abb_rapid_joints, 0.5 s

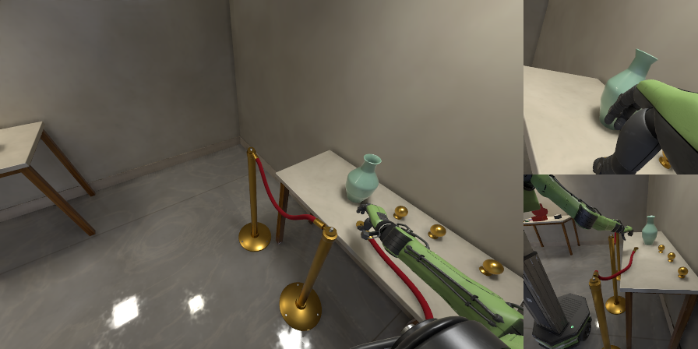R joints -17 54 87 -22 76, 469 -530 886, 41 -4 -91, 77 -51 37, 48, tips 15 15 124, 24 78 126, 6 79 125, -10 41 66. Torso joints 785. Base. Camera 130 -24 1547, 71 -21 -67, -28 -96 0
MoveAbsJ [-17.3,54.4,86.9,-21.6,76.0], vmax, fine, tool0;
g_MoveTo 48.5;
Set_thumb [15.0,15.0,124.4];
Set_index [23.8,78.2,125.5];
Set_middle [6.0,78.7,125.1];
Set_ring [-9.8,40.5,65.8];
Set_torso [784.5];
Set_base [0.0,0.0,0.0];

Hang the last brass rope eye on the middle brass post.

MoveAbsJ [-5.9,45.8,83.1,-51.4,83.8], vmax, fine, tool0;
g_MoveTo 48.8;
Set_thumb [14.8,15.3,124.3];
Set_ring [-9.9,40.6,65.3];
